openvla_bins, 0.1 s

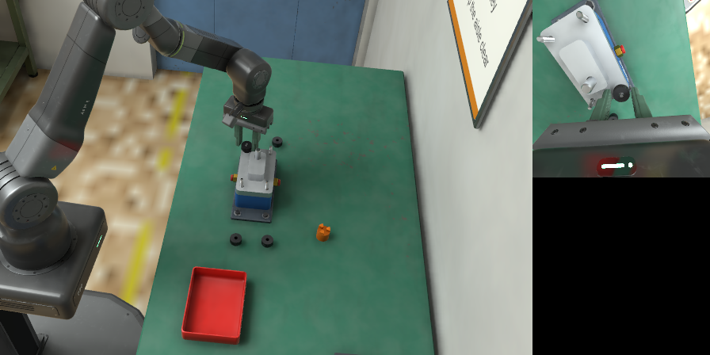R -48 -85 1498, -6 66 75, -91 -34 23, 33. Base. Camera 1175, 6 -66 -75

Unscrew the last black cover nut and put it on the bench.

128 128 128 128 128 128 1 128 128 128
